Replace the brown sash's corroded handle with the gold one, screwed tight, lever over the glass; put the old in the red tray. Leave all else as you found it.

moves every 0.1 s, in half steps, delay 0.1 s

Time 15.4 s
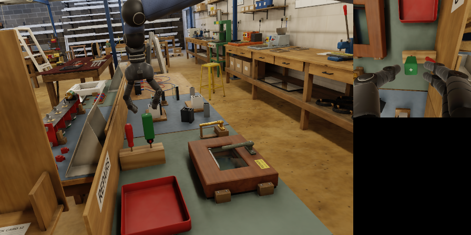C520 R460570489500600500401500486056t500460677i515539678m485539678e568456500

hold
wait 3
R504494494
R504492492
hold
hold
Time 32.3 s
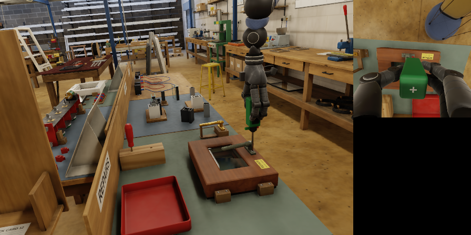C520 R562578463499600501514501401035t500472675i515530678m485530678e620450543

hold
hold
R504512498
R504510498
hold
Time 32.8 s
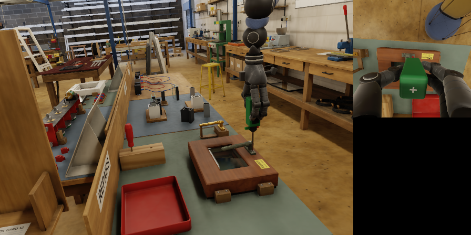C520 R562577463499600501514501401035t500472675i515530678m485530678e620450543

hold
hold
hold
hold
hold
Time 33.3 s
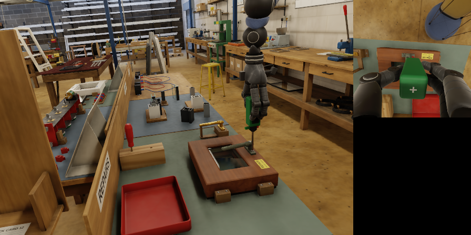C520 R562577463499600501514501401035t500472675i515530678m485530678e620450543

R504510498
hold
hold
hold
hold
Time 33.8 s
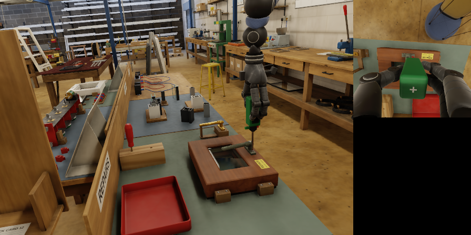C520 R562577463499600501514501401035t500472675i515530678m485530678e620450543

hold
R504494498
R500474498
R488448498
R470434497e508468490
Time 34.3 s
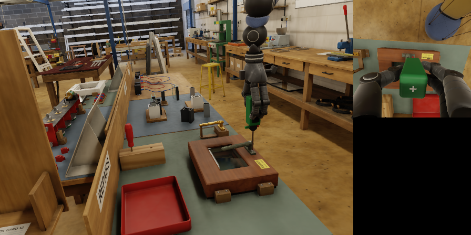C520 R561574463499600501514501401035t500472675i515530678m485530678e622447542

R434458496e475476479
R398488497e443494469
R380506497e431504464
R378508499498500500500e433506462
R380504501e433506460
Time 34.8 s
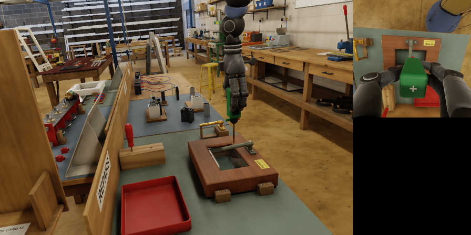C520 R537568463500600501514501401035t500472675i515530678m485530678e607444533

R382502501e431506456
R382502497e429510450
R382504497e429514448
R380504499e429516444
R380504499500500502500e426520440
